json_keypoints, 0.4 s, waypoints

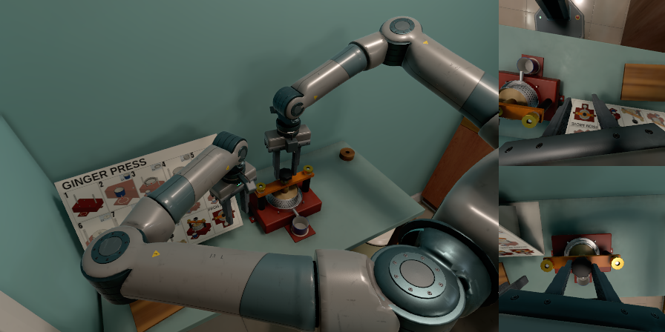R 557 41 181, 0 0 -100, -34 -94 0, 48. L 532 247 145, 1 0 -100, -15 99 0, 50. Base. Camera 52 491 841, 62 -39 -68, -56 -83 -4
{"right": {"points": [557.0, 40.4, 301.3, 568.3, 72.8, 181.4, 545.1, 8.8, 181.2]}, "left": {"points": [531.1, 246.6, 265.3, 526.9, 281.1, 145.3, 537.0, 212.1, 145.3]}, "base": [0.0, 0.0, 0.000]}

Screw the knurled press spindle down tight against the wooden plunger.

{"right": {"points": [556.5, 41.1, 300.3, 569.8, 77.5, 180.3, 542.8, 4.4, 180.4]}, "left": {"points": [530.9, 246.7, 265.4, 526.8, 281.4, 145.5, 536.9, 212.3, 145.4]}, "base": [0.0, -0.1, 0.000]}
